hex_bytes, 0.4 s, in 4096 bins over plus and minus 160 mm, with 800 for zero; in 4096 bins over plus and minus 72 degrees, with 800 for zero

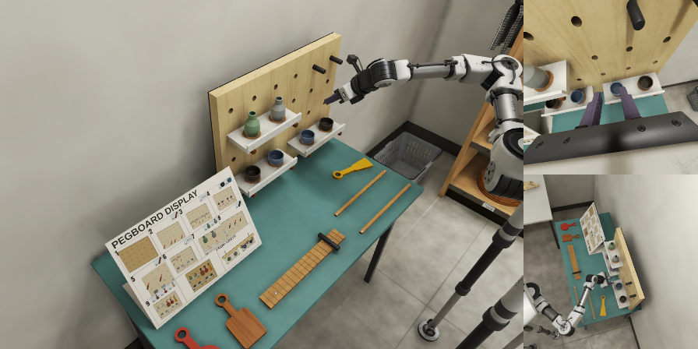R 246 700 1094, -50 70 51, 71 0 70, 32. Base. Camera 1801, 1 70 72, 100 -1 0

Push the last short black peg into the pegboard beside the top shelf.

40A58581B800800800B5E800800800
